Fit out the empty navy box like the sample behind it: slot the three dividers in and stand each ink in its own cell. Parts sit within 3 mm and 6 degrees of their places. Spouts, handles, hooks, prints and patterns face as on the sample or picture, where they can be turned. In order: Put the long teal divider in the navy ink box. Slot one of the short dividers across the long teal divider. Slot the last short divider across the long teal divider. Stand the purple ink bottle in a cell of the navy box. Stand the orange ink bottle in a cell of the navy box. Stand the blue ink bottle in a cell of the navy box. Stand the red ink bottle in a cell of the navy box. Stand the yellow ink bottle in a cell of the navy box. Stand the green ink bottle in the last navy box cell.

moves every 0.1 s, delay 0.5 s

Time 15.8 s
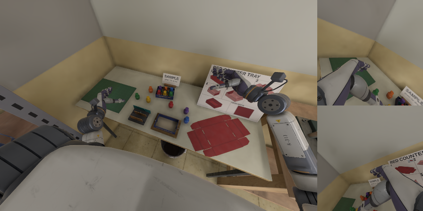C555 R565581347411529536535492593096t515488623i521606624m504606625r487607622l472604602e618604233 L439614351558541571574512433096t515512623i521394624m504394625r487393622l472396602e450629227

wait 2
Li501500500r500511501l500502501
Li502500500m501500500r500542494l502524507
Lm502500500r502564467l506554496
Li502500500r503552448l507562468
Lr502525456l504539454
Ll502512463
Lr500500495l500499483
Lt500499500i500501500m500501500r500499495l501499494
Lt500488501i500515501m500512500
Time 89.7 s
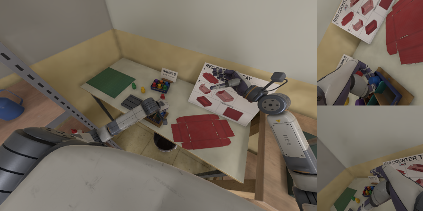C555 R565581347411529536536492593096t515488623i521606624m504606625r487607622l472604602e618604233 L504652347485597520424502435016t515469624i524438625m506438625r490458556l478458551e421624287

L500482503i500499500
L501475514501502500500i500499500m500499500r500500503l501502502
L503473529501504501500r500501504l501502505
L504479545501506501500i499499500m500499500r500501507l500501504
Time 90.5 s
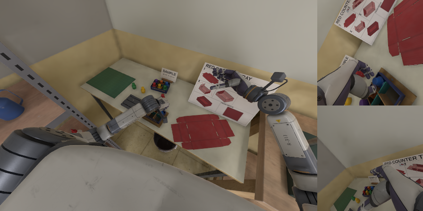C555 R565581347411529536535492593096t515488623i521606624m504606625r487607622l472604602e618604234 L505647349485597520423502436023t515473624i524434625m506434625r490458557l478459551e421623289

L504508540501505501500l500500501
L503511526
L501512514501502500500
L500508505
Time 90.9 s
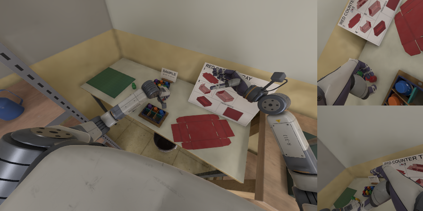C555 R565581347411529536536492593096t515488623i521606624m504606625r487607622l472604602e618604233 L506642368486597522418501442025t515473624i523433625m506433625r490460564l478461556e426617302

hold
L500500500
hold
hold
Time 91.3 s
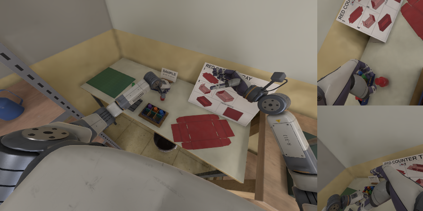C555 R565581347411529536536492593096t515488623i521606624m504606625r487607622l472604602e618604233 L508644384486596523415500448025t515473624i523433625m506433625r490460565l478461559e432612311

L500505500500501500500
L500510499
L499515499
L500516500
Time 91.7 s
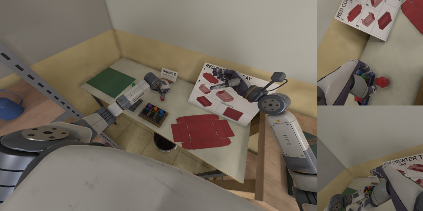C555 R565581347411529536536492593096t515488623i521606624m504606625r487607622l472604602e618604233 L508646386486596524414500449025t515473624i523433625m506433625r490460565l478461559e432612311

L500514500
L501511500
L500506500
hold
hold
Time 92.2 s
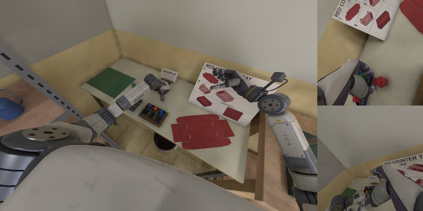C555 R565581347411529536536492593096t515488623i521606624m504606625r487607622l472604602e618604233 L508649386486596524414500449025t515473624i523433625m506433625r490460565l478461559e432613310

Lt500496500i500504500m500505500
hold
Lm500505500
Lt500501500i500504500m500501500
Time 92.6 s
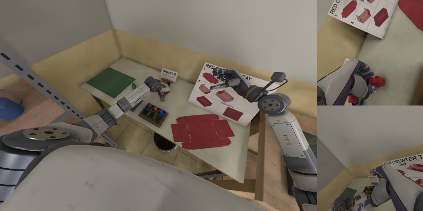C555 R565581347411529536536492593096t515488623i521606624m504606625r487607622l472604602e618604233 L508653386486596524414500449025t515473624i523433625m506433625r490460565l478461559e432614309

Lt500499500i500501500m500501499
Lt501493498i500502499m500504498r500500499l501499499
Lt502487497i499503499m500506498r500500497l501499497
Lt501490498m500504499
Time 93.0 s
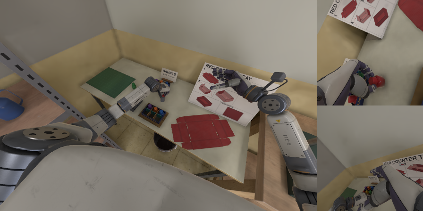C555 R565581347411529536536492593096t515488623i521606624m504606625r487607622l472604602e618604233 L508653386486596524414500449020t515471624i523436625m506437625r490460565l478461559e432614309

L500499500m500504499r500500497
L500492500t500491498i500505499m500505498r500500497l500500498
L500481499l500500498
L497465497r500500497l501499498
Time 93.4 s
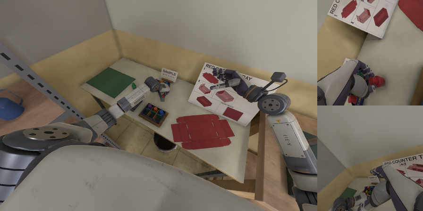C555 R565581347411529536536492593096t515488623i521606624m504606625r487607622l472604602e618604233 L508653386486596524414500449018t515471624i524437625m506438625r490460565l479461559e432614309

L492455491t501490497r500500497l501499498
L481459478t501489497i499505498m499506498l500499498
L470473464499500500500t501487496i499506498m499507497r499499498l500500498
L461489454r499499498l500500498
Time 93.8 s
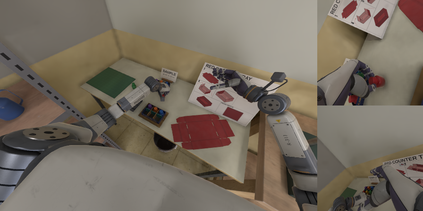C555 R565581347411529536536492593096t515488623i521606624m504606625r487607622l472604602e618604233 L508652386486596524414500450017t515470624i524437625m507438625r490460561l479460556e432614309

L460496452499500499500t501486496i499507498m500508497l500499498
L460500451r500499499
L461501453
L466503458499500500500
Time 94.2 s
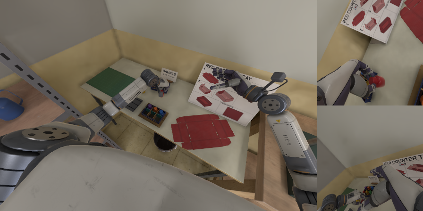C555 R565581347411529536535492593096t515488623i521606624m504606625r487607622l472604602e617604233 L503637380486596524414501449017t515470624i524437625m506438625r491460558l479459553e428611310

L472506465r500498499
L481510477
L489511488499500500500
L495508495
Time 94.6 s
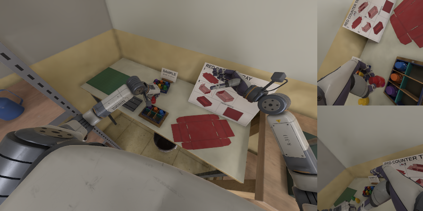C555 R565581347411529536535492593096t515488623i521606624m504606625r487607622l472604602e618604233 L489635362487596524414501449016t515469624i524438625m507438625r490458556l478458551e409611299

hold
hold
hold
hold
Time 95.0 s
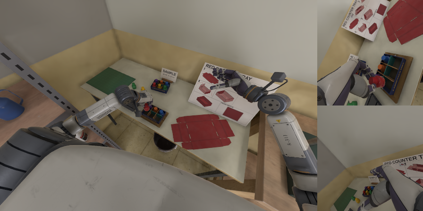C555 R565581347411529536535492593096t515488623i521606624m504606625r487607622l472604602e618604234 L479638350487596524414501449016t515469624i524438625m507438625r490457556l478458551e395606288

L500506501500500501500
L499513501
L499519501
L500521500
L500522500
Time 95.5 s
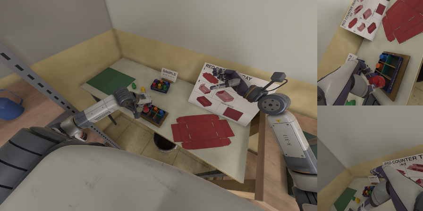C555 R565581347411529536535492593096t515488623i521606624m504606625r487607622l472604602e618604233 L478639349488597523414501449016t515469624i524438625m507438625r490457556l478458551e393606286

L500520499
L500516500
L500511500
L500506500
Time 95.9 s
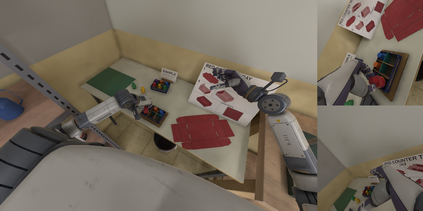C555 R565581347411529536535492593096t515488623i521606624m504606625r487607622l472604602e618604233 L478644350487596523414500449016t515469624i524438625m507438625r490457556l478458551e393607285

hold
hold
Lt501490497i499505498m499505498
L500501500t500496499i500502499m500502499
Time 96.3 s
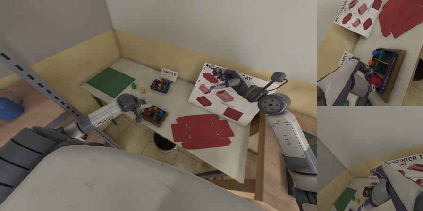C555 R565581347411529536535492593096t515488623i521606624m504606625r487607622l472604602e618604233 L478651350487596523414500449016t515469624i524438625m507438625r490457556l478458551e394609283

Lt500501500i500499500m500499500
Lt500503500i500497500m501497500
L500500500t500503500i500497500m500497500
L500498500
L500491500m500497500
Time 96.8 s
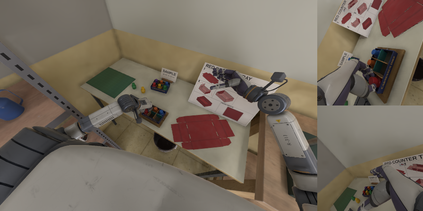C555 R565581347411529536536492593096t515488623i521606624m504606625r487607622l472604602e618604233 L478652350487596523414500449017t515470624i524438625m506438625r490457556l478458551e395609282

L500483502501499500500i500499500r500501502l500501501
L498475512501497501500r500502506l501502505
L496472525500495500500i499499500r500502504l500502504
L493478540500493500500r500502507l500501503
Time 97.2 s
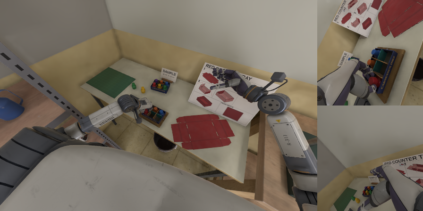C555 R565581347411529536536492593096t515488623i521606624m504606625r487607622l472604602e618604233 L478653350487596523414500449022t515472624i524435625m507436625r490457556l478458551e395609282

L491489550500491500500l501502503
L490497556500491501500r500501505
L490499557500491500500
L490500558501491500500l500500501
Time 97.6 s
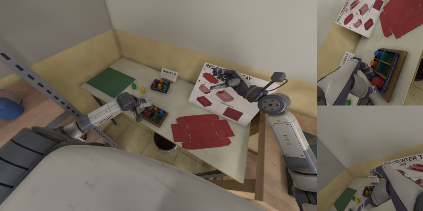C555 R565581347411529536535492593096t515488623i521606624m504606625r487607622l472604602e618604234 L478647351486596523414500448025t515473624i524434625m507433625r490458558l478459552e394608284

L490500557501491500500
L490501556501491501500l500499501
L490502553501492501500
L491505546501493500500l500499501
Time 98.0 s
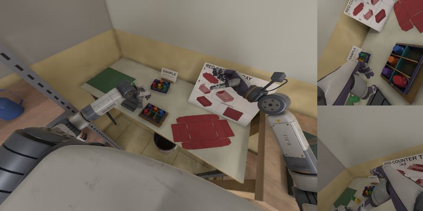C555 R565581347411529536536492593096t515488623i521606624m504606625r487607622l472604602e618604233 L474641368483596522420500440025t515473624i524433625m507433625r490460565l479462557e400608293

L493508537501494500500
L496511524501496500500
L498511512501497501500l500500501
L499508504
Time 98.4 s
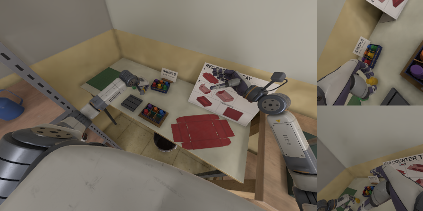C555 R565581347411529536536492593096t515488623i521606624m504606625r487607622l472604602e618604233 L470642390481596519428500431025t515473624i524433625m507433625r490460566l479462558e408607304

hold
hold
hold
hold
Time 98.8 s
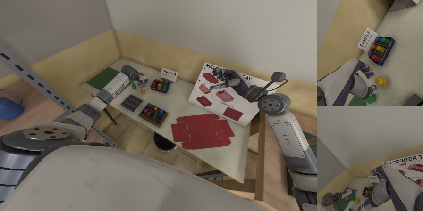C555 R565581347411529536536492593096t515488623i521606624m504606625r487607622l472604602e618604233 L468644405479596518434500425025t515473624i524433625m507433625r490460566l479461559e416606311

L500504500
L500509500
L500515499
L500517499
L500515500
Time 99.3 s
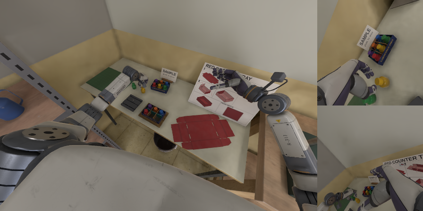C555 R565581347411529536536492593096t515488623i521606624m504606625r487607622l472604602e618604233 L467646406478596518435500424025t515473624i524433625m507433625r490460566l479461560e417606311

L500510500
hold
L500502500
hold
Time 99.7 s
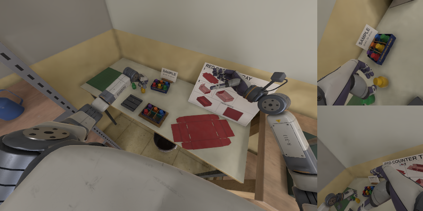C555 R565581347411529536536492593096t515488623i521606624m504606625r487607622l472604602e618604233 L467649406478596519435500424025t515473624i524433625m507433625r490460566l479461560e418607310

hold
hold
Lt500496500i500503500m500505500
hold
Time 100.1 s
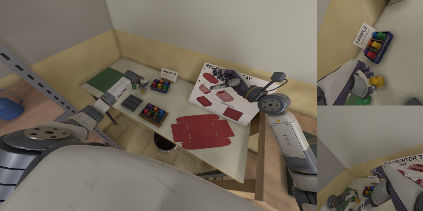C555 R565581347411529536536492593096t515488623i521606624m504606625r487607622l472604602e618604233 L467653405478596518435500424025t515473624i524433625m507433625r490460566l479461560e418608309

Lt500496500m500505500
Lt500501500i500503501m499500500
Li500503501
Li500504500
Li500507500
Lt501495499i500503499m500502499l500500499
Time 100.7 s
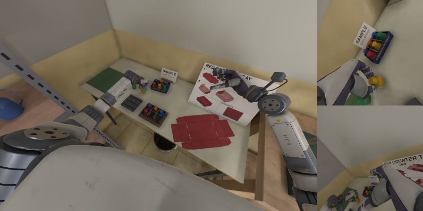C555 R565581347411529536536492593096t515488623i521606624m504606625r487607622l472604602e618604233 L467654406478596519435500424021t515471624i524435625m507436625r490460566l479461560e419608310

Lt501491499m500504499r500500497l500500498
Lt501491498l501500497
L500496500i499503499r500500497
L500488500t501492498i499505498m500504498r500500497l501499497
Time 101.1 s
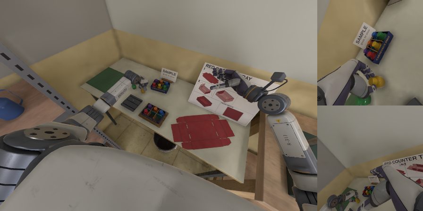C555 R565581347411529536536492593096t515488623i521606624m504606625r487607622l472604602e618604233 L467653406478596519435500424020t515473624i524438626m506436625r490460566l479461560e419608310

L500475499500501499500t501491498i499506498m500505498r500500497
L501460496500502499500i499507498r500500497l500500498
L505457484500504499500t501490497r500500497l500500498
L511465467500506500500t501488497m500505498l500500498
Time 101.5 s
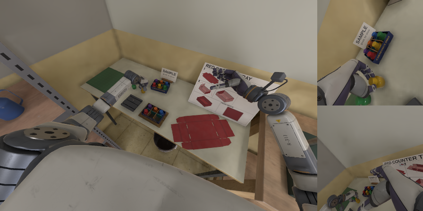C555 R565581347411529536536492593096t515488623i521606624m504606625r487607622l472604602e618604233 L467653406478596519435500424018t515471624i524439626m506437625r490460564l479461558e419608310

L516480452499508500500t501486496i498507498m500506498r500499498l500499498
L518491445499508500500r500499498l500499498
L519498443499508500500
L519500443499508499500i499508497r499499499l500499499
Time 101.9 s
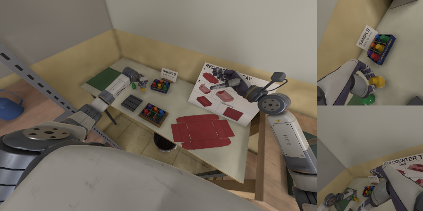C555 R565581347411529536535492593096t515488623i521606624m504606625r487607622l472604602e618604233 L467645405479596519434500425017t515471624i524439625m506438625r490460561l479460555e416606310

L519500443499508499500r499499499l500499499
L519501442499508499500
L518501443499507500500
L518501444499507500500r500498499
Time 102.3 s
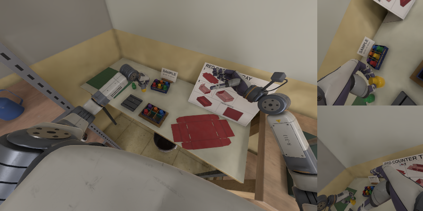C555 R565581347411529536535492593096t515488623i521606624m504606625r487607622l472604602e618604233 L473635390481596521428500431016t515470624i524439626m506438625r491460558l479460552e409606306

L517502448499507500500
L515505456499507499500
L511507468500505499500
L507510480500503500500
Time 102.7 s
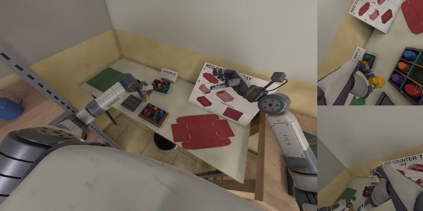C555 R565581347411529536535492593096t515488623i521606624m504606625r487607622l472604602e618604233 L480635368484596522421501439016t515470624i524440625m506438625r490459557l478459551e403608297

L503509491500502500500
hold
hold
L500500500
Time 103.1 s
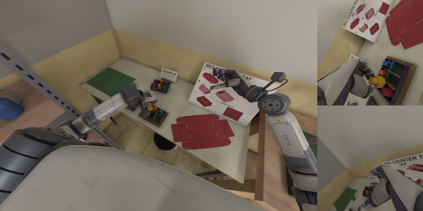C555 R565581347411529536535492593096t515488623i521606624m504606625r487607622l472604602e618604233 L486636349486596523416501446016t515470624i524440625m506438625r490457556l478458551e401610291

hold
hold
L500506500
L500513500500500499500
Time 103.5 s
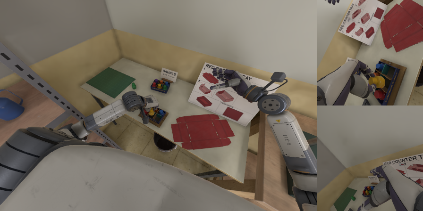C555 R565581347411529536535492593096t515488623i521606624m504606625r487607622l472604602e618604233 L488639343487596524414501449016t515470624i524440625m506438625r490457556l478458551e400612288

L500519499
L500521499
L500522499501500500500
L500520501t501488497i499506498
L500516500t500491498i499505499m500505498
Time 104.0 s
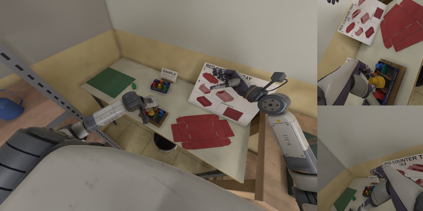C555 R565581347411529536536492593096t515488623i521606624m504606625r487607622l472604602e618604233 L488641343487596523414501449016t515470624i524440625m506438625r490457556l478458551e400612287

L500511500
hold
L500502500
hold
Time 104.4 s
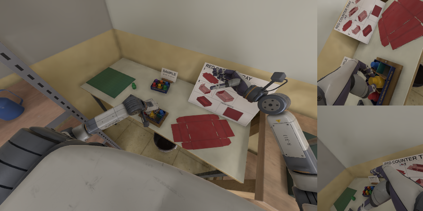C555 R565581347411529536536492593096t515488623i521606624m504606625r487607622l472604602e618604233 L488649343488596524414502449016t515470624i524440625m506438625r490457556l478458551e400613284

hold
L500501500t500495499i499502499m500502499
Lt501500500i500501500m500501500
Lt500502500i500498500m500498500
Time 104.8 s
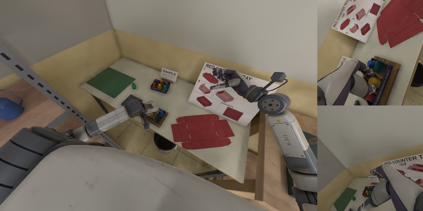C555 R565581347411529536536492593096t515488623i521606624m504606625r487607622l472604602e618604233 L488652343488596524414502449017t515471624i524440626m506438625r490457556l478458551e400614282

Lt500504500i500496500m500496500
L500500500
L500497500
L500490500t500499500i500496500m500499500r500502504l500501504
L499482502500499500500i500497500m500499500r500501504l500501503e501499504
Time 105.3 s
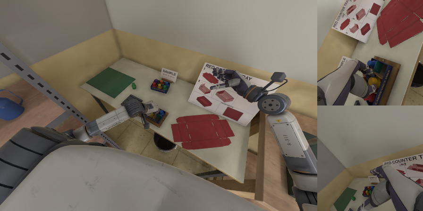C555 R565581347411529536536492593096t515488623i521606624m504606625r487607622l472604602e618604233 L488652343488596524414502449018t515472624i524439626m506438625r490457556l478458551e400614282

L493474513500496500500i500498500r500502507l501502506
L486472526500493500500r500500504l500501503
L478479541500490501500r500500503l500500503
L473490549500489501500r500500502l500500502
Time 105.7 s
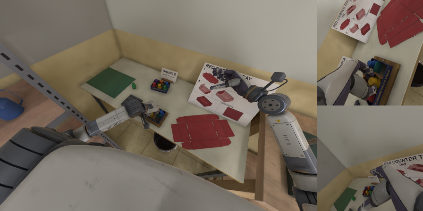C555 R565581347411529536536492593096t515488623i521606624m504606625r487607622l472604602e618604233 L488652343488596524414502449025t515475624i524435626m506434625r490457556l478458551e400614282

L471498553500488501500r500500502
L470500554500488501500
L470500554500488501500r500500502l501500501
L471500554500489500500r500501501
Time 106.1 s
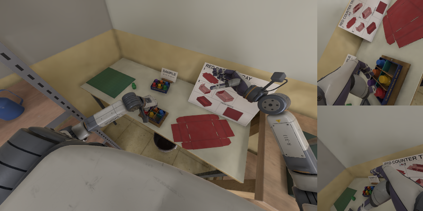C555 R565581347411529536536492593096t515488623i521606624m504606625r487607622l472604602e618604234 L485643349487596524417502444026t515474624i524433626m506433625r490459563l478460557e400613286

L471500554501489500500r500501501
L471500553501488501500
L470500553501488501500
L471500553500489501500
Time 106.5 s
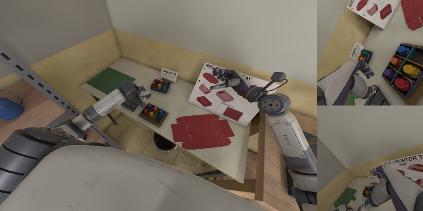C555 R565581347411529536536492593096t515488623i521606624m504606625r487607622l472604602e618604233 L474642369482596521427501432026t515474624i524433626m506433625r490459565l478461558e401610292

L471500553500489501500
L472501552501489501500
L475504545501490501500
L480508537501492501500
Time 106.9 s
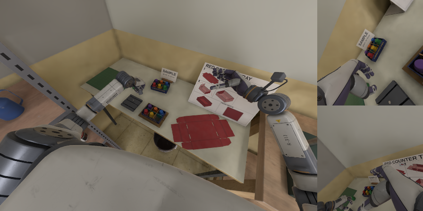C555 R565581347411529536536492593096t515488623i521606624m504606625r487607622l472604602e618604233 L462642389478596518438500422026t515473624i524433626m506433625r490460566l479461559e404607299

L488511524501494501500
L494512512501496501500
L498508504
hold
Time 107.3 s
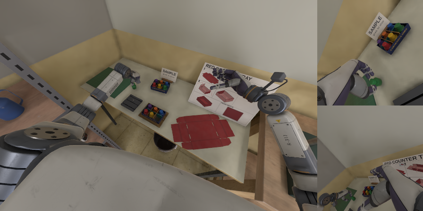C555 R565581347411529536536492593096t515488623i521606624m504606625r487607622l472604602e618604233 L451642409476596514450500414026t515473624i524433626m506433625r490460566l479461559e411604309

hold
hold
hold
L500505500
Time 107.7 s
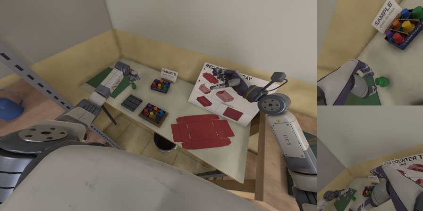C555 R565581347411529536536492593096t515488623i521606624m504606625r487607622l472604602e618604233 L446646417474596512456500410026t515473624i524433626m506433625r490460566l479461559e417602314

L500510500
L500516500
L500517500
L500515500
L500511500
hold
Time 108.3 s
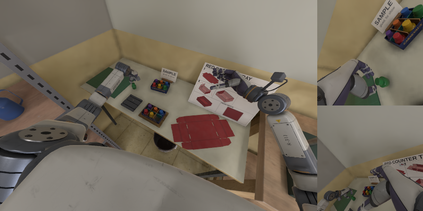C555 R565581347411529536536492593096t515488623i521606624m504606625r487607622l472604602e618604233 L446647418474596513457500410026t515473624i524433626m506433625r490460566l479461559e418603314

hold
hold
Lt500495500i500506500m500505500
hold
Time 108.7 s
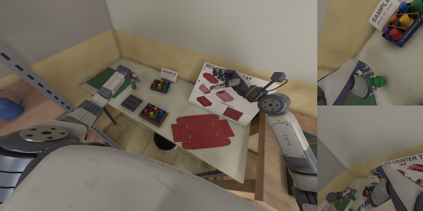C555 R565581347411529536536492593096t515488623i521606624m504606625r487607622l472604602e618604233 L446652418473596513457500410026t515473624i524433626m506433625r490460566l479461559e419604314

Lt500495500i500506500m500505500
Lt500499500i500502500m500501500
Lt501493498i499504499m500502499
Lt501488497i499506498m500505498r500500497l500500498
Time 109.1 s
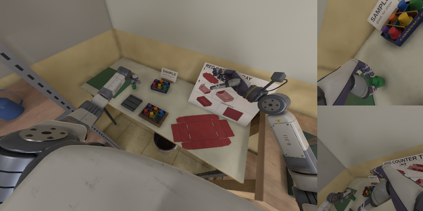C555 R565581347411529536536492593096t515488623i521606624m504606625r487607622l472604602e618604233 L446654418474596513457500410025t515473624i524433626m506433625r490460566l479461559e419604314

L500499500t502484495i499508497m500506497
L500493500r500500497l501500497
L500483500t502487496m499506498r500500497
L501468498500501500500r500500497l501499498
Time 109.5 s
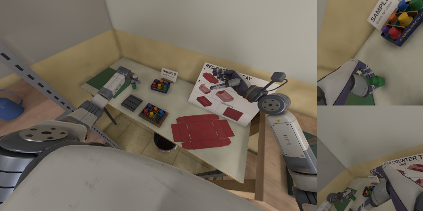C555 R565581347411529536536492593096t515488623i521606624m504606625r487607622l472604602e618604233 L446653418474596513457500410019t515471625i524437626m506437626r490460566l479461559e419604314

L505458493500503499500r500500497l500500498
L512460480500506499500t502486496i498508498m500507497r500500497l500500498
L521470466499508500500t502485496l500500498
L528485456499510500500r500499497l500499498
